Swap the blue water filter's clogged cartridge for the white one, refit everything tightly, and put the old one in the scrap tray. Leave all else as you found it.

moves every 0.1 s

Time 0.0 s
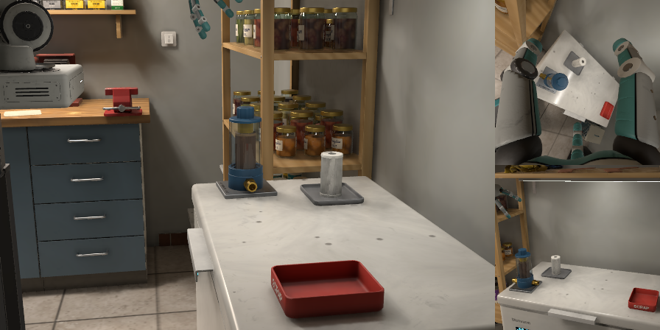C514 R486498647564577494491500400158t500410647i585472647m553573647r447573647l415472647e359418608

R500499499
B502495500
B506484500
R500500496 B510469500
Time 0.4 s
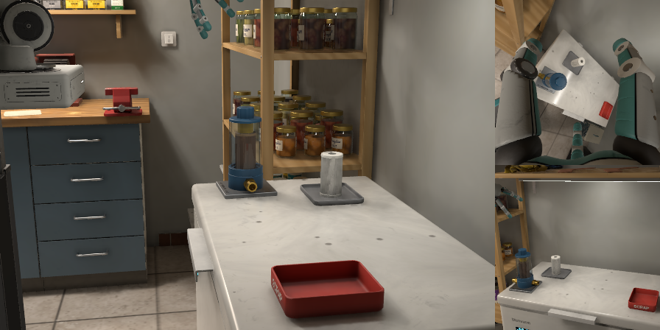C514 R487498644564576494491499400158t500410647i585472647m553573647r447573647l415472647e360418606

B514456500
B517450501
B517451501
B514459500
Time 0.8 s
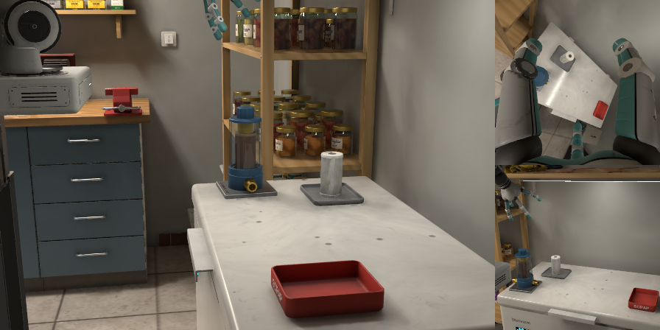C514 R498498623564577495491500400158t500410647i585472647m553573647r447573647l415472647e370418587

B509472500
B504488500
hold
hold
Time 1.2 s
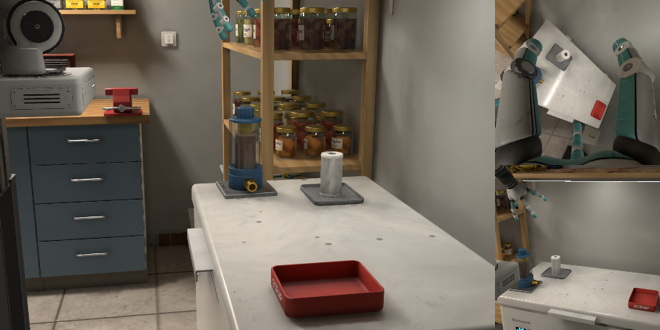C514 R500498619564577494492500400158t500410647i585472647m553573647r447573647l415472647e374418580

hold
hold
hold
hold
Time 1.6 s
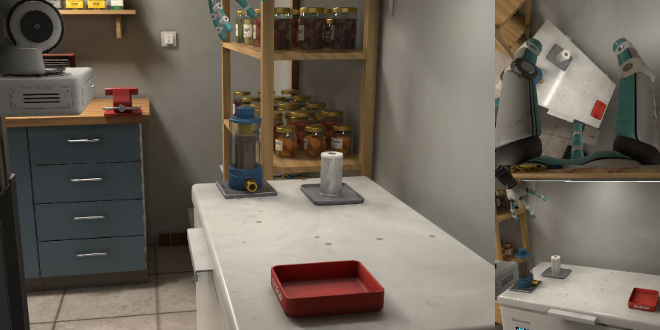C514 R500498619564577494491500400158t500410647i585472647m553573647r447573647l415472647e374418580

hold
hold
R498503499502501501500t500503500i497501500m498498500r502498500l503501500
R497506499504503501500t500506500i494502500m496495500r504495500l506502500
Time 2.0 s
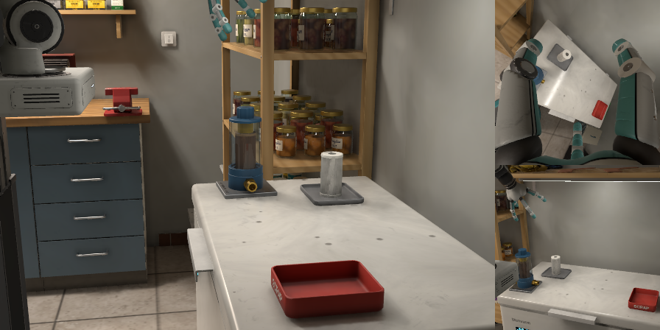C514 R500499619563577495490501400158t500412647i584473647m552571647r448571647l416473647e374418580

R497507500504504502500t500509500i491503500m495492500r505492500l509503500
R497508500505503502500t500510500i490503500m494492500r506492500l510503500
R496510501506504502500t500509500i490503500m494491500r506491500l510503500
R495512502508506503500t500507500i490503500m494491500r506491500l510503500
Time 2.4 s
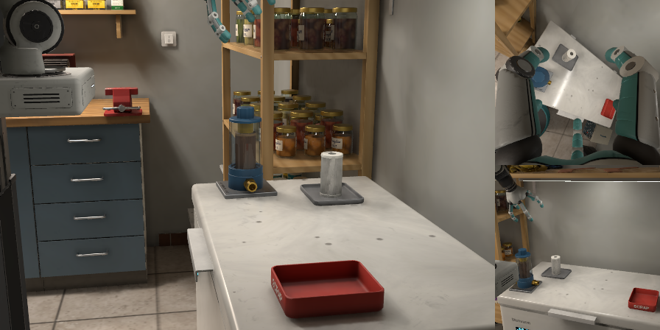C514 R498503620561579497484509402135t500424647i571477647m544561647r456561647l429477647e374418580

R494514504509507504500t500505500i490503500m494491500r506491500l510504500
R494516505510508505500t500505500i490504500m494491500r506491500l510504500
R494517506511509505500t500506500i490504500m493491500r507491500l510504500
R495518506511510506500t500508500i490504500m493491500r507491500l510503500
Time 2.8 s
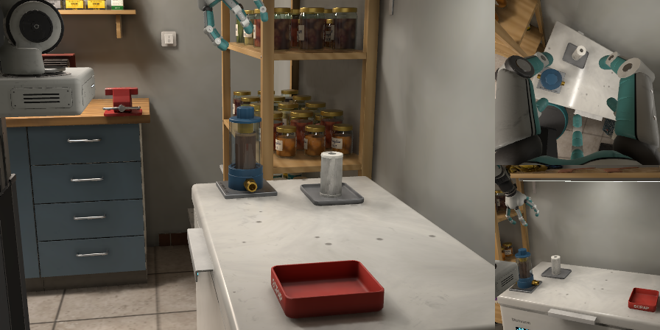C514 R496511623555584502470522407113t500431647i560481647m537550647r463550647l440481647e377417582

R496519507512511507500t500508500i496501500m497497500r503497500l504501500
R497520509512512507500t500509500i496501500m497497500r503497500l504501500
R498521510512512507500t500509500i496501500m498497500r502497500l504501500
R498521510512512508500t500500499i495502499m497495499r503495499l505502499
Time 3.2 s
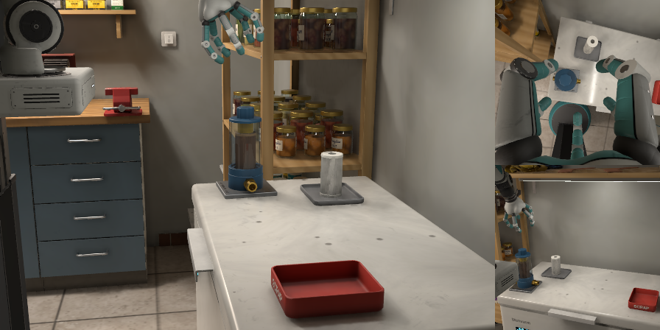C514 R494520628546588509451533419098t500442647i554483647m533546647r467546647l446483647e383417584

R501522508509511509500t500512499i478507496m486481496r514481496l522507496
R504522507506510509500t500502500i499500500m500499500r500499500l501500500
R505523507505510509500t500507500i496501500m498497500r502497500l504501500
R504522507505509509500t500498500i510497501m506509501r494509501l490497501
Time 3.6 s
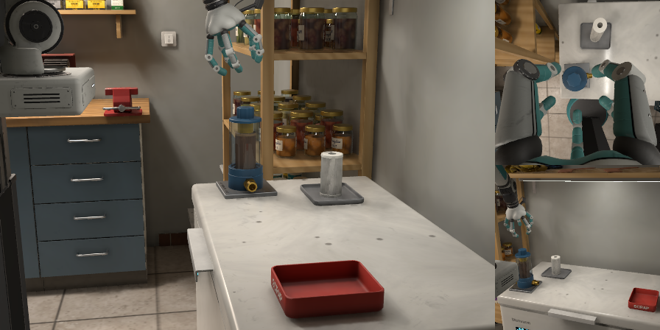C514 R496531632535593511435533432084t500447647i546485646m529539646r471539646l454485646e393418589

R504521506503507508500
R504519505502506507500
R504518504501505507500
R503517502500504507500
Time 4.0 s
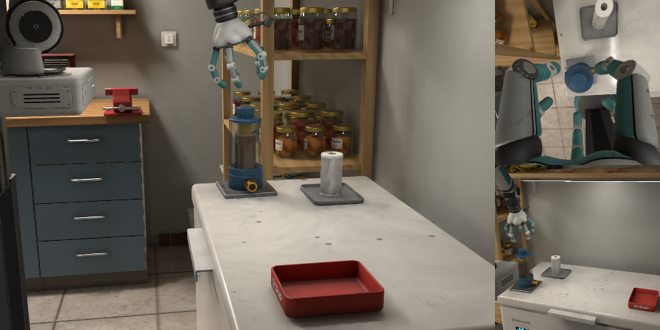C514 R498539634525596510426526438093t500445646i552483646m532544646r468544646l448483646e404420594

R503515502499503506500
R503513501499502505500
R502511500499501504500
R501508500500501503500
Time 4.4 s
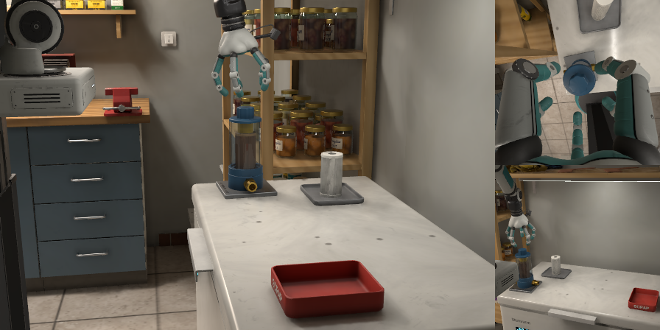C514 R499545635518598508422519440093t500445646i552483646m532544646r468544646l448483646e412423597

R500506500500501502500
R500505499499501502500
R500503499
R500501499
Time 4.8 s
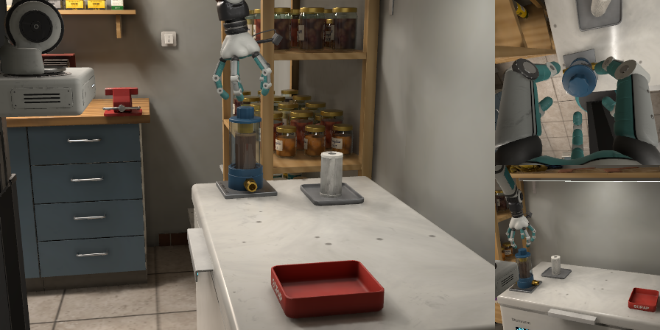C514 R499547635516598507421517441093t500445646i552483646m532544646r468544646l448483646e415424598

R499500499
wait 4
R498499498
hold
R499498498
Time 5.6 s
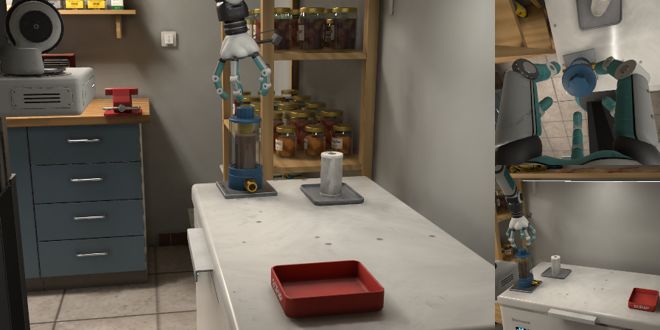C514 R499548635516598507421517441093t500445646i552483646m532544646r468544646l448483646e414424598

hold
hold
R499502499500500501500t500502500i498500500m499498500r501498500l502500500
R499505499499500502500t500505500i495501500m497496500r503496500l505501500
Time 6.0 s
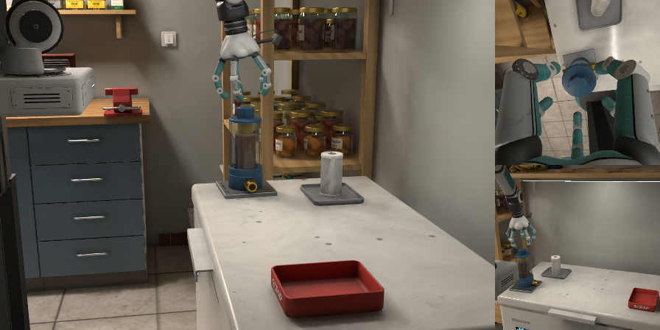C514 R499548635516599507421517441093t500445646i552483646m532544646r468544646l448483646e415424598

R499506499499500503500
R499506499499500503500t500505500i496502500m497496500r503496500l504502500
R499507498499500503500t500505500i496502500m498496500r503496500l504502500
R498509499499500503500t500505500i496502500m497496500r503496500l504502500
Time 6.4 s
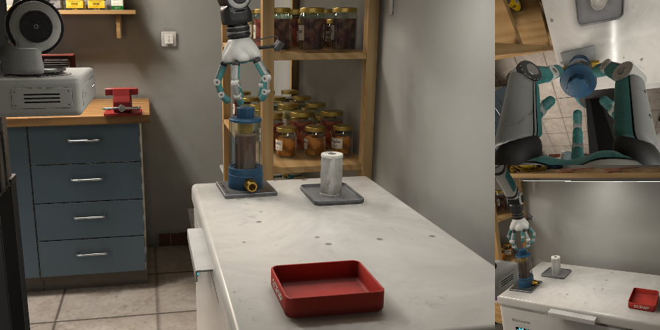C514 R499551635511599505420512441081t500452647i547485646m529540646r472540646l453485646e418426600

R498510499499500503500t500505500i496501500m497496500r502496500l504501500
R499510499498500504500t500505500i496501500m497496500r502496500l504501500
R500510499498500504500t500505500i496501500m497496500r503496500l504501500
R499509499498500504500t500505500i496501500m497496500l504501500
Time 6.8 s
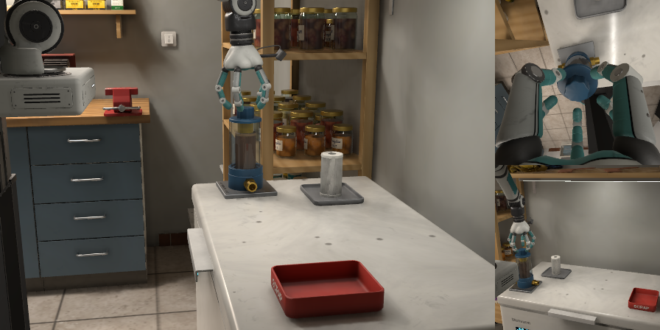C514 R499556635505600502420505441070t500458647i543486646m525535646r474535646l457486646e423429602

R499507499499500503500t500505500i496501500m498496500r503497500l504501500
R499506499499500502500t500505500i496501500m498496500r503496500l504501500
R498505499499500502500t500505500i496501500m497496500l504501500
R499505499t500505500i496501500r502496500l504501500
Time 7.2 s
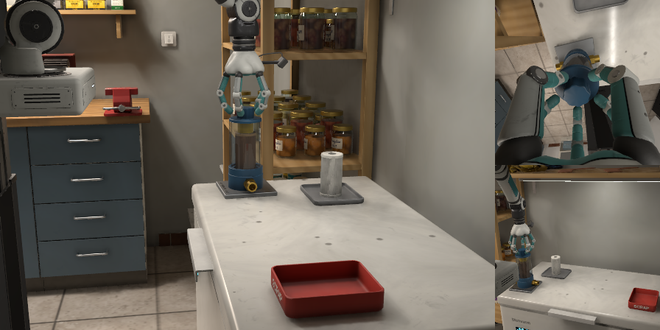C514 R498559635501600500420501440059t500464646i538488646m523530646r478531646l462488646e426431603

R499503499500500501500t500505500i496501500m497497500r502496500l504501500
Rt500505500i496501500m497497500r502496500l504501500
Rt500505500i496501500m497497500r503497500l504501500
Rt500505500i496501500m498496500r503497500l504501500
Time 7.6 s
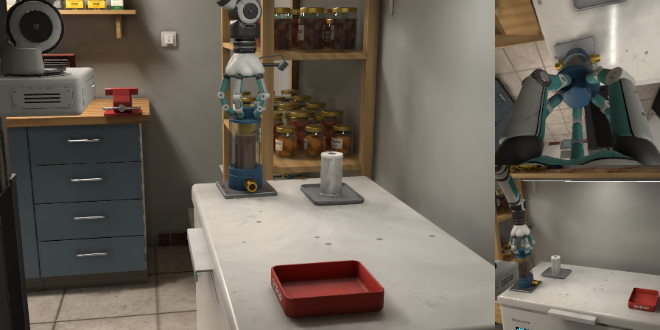C514 R498560635500600500420500440049t500470647i534489646m519527646r480527646l466489646e427432604

Rt500499500i496502500m498496500r503497500l504502500
Rt500499499i496502500m498496500r503496500l504502500
Ri496502500m497497500l504502500
Ri496501500m497497500r503496500l504501500
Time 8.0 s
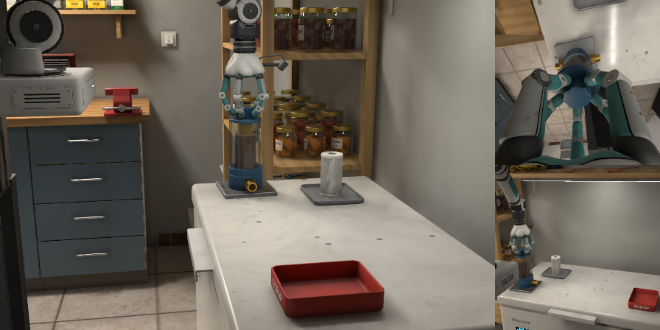C514 R498560635500600500420500440043t500469646i529491646m517523646r483523646l471491646e427432604

Rt500499500i496501500m497496500r503496500l504501500
Ri496501500l504501500
Rt500505499i493502497m496494497r504494497l507502497
Rt500517492i477508487m486480486r514480486l523508487
Rt500528485i464512474m478469473r522469473l536512474
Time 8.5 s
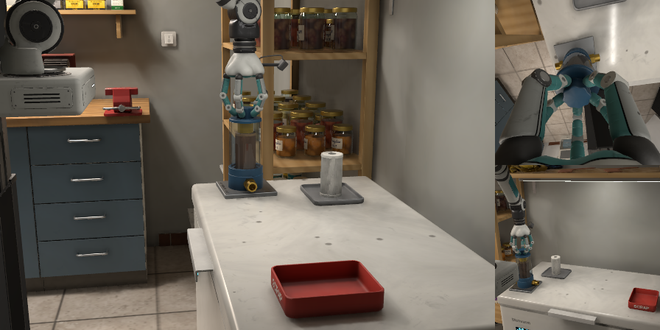C514 R498560635500600500420500440037t500471646i526491646m515520646r485520646l474491646e427432604

Rt500529482i461513470m476467469r524467469l540513470
R500499499l539512471
R500504499500498500500
R500509499500496500500
